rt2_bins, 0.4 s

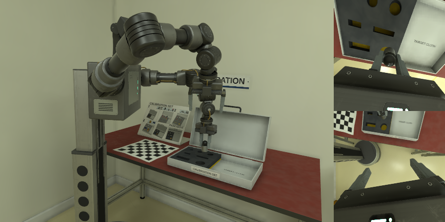R 503 -273 400, 3 34 -94, 100 -8 0, 110. L 533 38 140, 0 0 -100, 90 -44 0, 33. Base. Camera 439 -1179 553, -10 98 -19, 99 11 3

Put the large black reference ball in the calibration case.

0 128 128 128 128 128 128 0 128 127 127 129 128 128 203 156 130 154
